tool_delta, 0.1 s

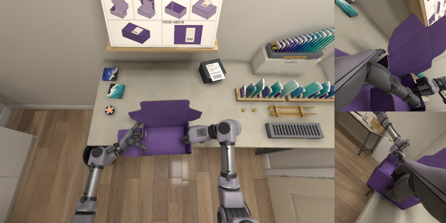R 111 770 139, -26 96 1, -96 -26 -11, 12, tips 15 37 123, 22 64 125, 5 64 125, -12 44 56, -28 41 51. L -100 755 161, 100 5 -1, 0 -18 -98, 96, tips 46 22 116, 30 -141 100, 5 -150 105, -11 -40 66, -27 -37 59. Base. Head 0 69. Camera 1661, 0 93 36, 100 0 0

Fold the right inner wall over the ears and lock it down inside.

R503498503500504502489t501511496i499492498m500494498r500499500l500500500 L491502499496505499500t501500501i500500500m500500500r500500500l500500500 B500500500
